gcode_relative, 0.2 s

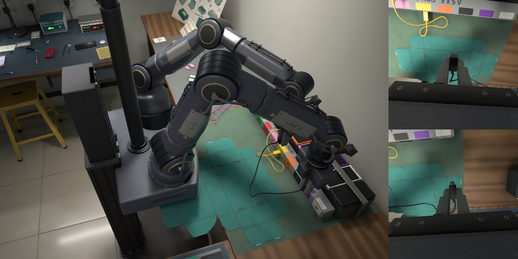R 415 -405 236, 0 1 -100, 1 -100 -1, 12. L 438 -216 236, -1 0 -100, 0 -100 0, 15. Base. Camera -34 -808 998, 19 68 -71, 96 -28 -2

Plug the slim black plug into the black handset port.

T1 G91 G1 X-0.5 Y0.6 Z0.5 A0.0 B0.0 C0.0 S0.0
T2 G91 G1 X-0.5 Y0.6 Z0.4 A0.0 B0.0 C0.0 S0.0
M100 (base) 8.8 -28.4 -0.1
